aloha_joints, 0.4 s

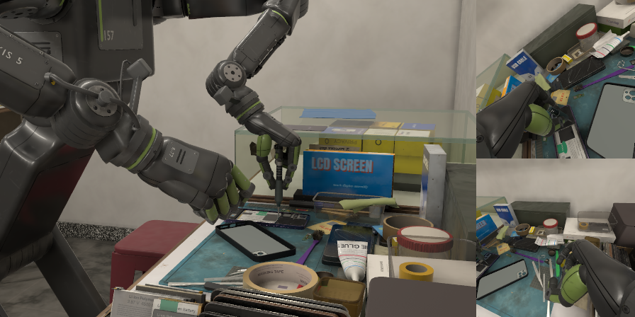R joints 105 86 -145 124 31 -6 92, 370 -243 135, 0 65 -76, 100 0 0, 16, tips 17 25 107, 17 69 108, 6 44 74, -10 40 66, -21 39 59. L joints 94 18 -132 125 -150 75 -45, 388 60 91, 4 -7 -100, -100 -9 -3, 2, tips 17 -34 124, 16 -56 126, 6 -45 62, -10 -44 55, -20 -38 54. Torso joints 450. Base. Camera 609 -901 349, -29 93 -21, 95 30 -1
[1.642, 0.322, -2.306, 2.180, -2.617, 1.317, -0.785, 0.02, 0.017, -0.034, 0.124, 0.016, -0.056, 0.126, 0.006, -0.045, 0.062, -0.010, -0.044, 0.055, -0.020, -0.038, 0.054, 1.837, 1.495, -2.530, 2.158, 0.541, -0.099, 1.605, 0.17, 0.017, 0.025, 0.107, 0.017, 0.069, 0.108, 0.006, 0.044, 0.074, -0.010, 0.040, 0.066, -0.021, 0.039, 0.059, 0.450, 0.000, 0.000, 0.000]

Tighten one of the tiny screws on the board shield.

[1.579, 0.258, -2.195, 2.124, -2.433, 1.530, -0.609, 0.00, 0.018, -0.052, 0.118, 0.020, -0.036, 0.118, 0.006, -0.045, 0.062, -0.010, -0.044, 0.055, -0.020, -0.038, 0.055, 1.837, 1.495, -2.531, 2.157, 0.541, -0.098, 1.605, 0.17, 0.017, 0.025, 0.107, 0.017, 0.069, 0.108, 0.006, 0.044, 0.073, -0.010, 0.040, 0.066, -0.021, 0.040, 0.059, 0.450, 0.000, 0.000, 0.000]
